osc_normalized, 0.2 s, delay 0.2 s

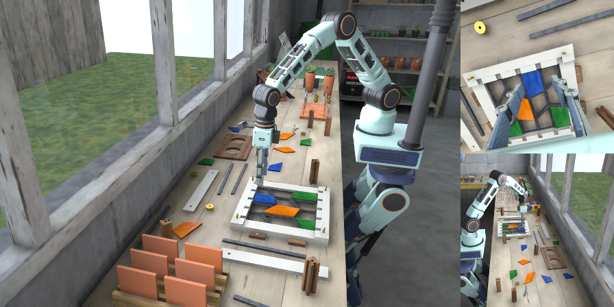R 425 375 106, 1 1 -100, 0 -100 -1, 61. Base. Camera 257 1455 708, 23 -87 -43, -97 -26 1

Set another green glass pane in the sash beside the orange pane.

[0.247, -0.211, 0.015, 0.002, -0.003, 0.007, 0.12, 0.000, 0.000, 0.000]
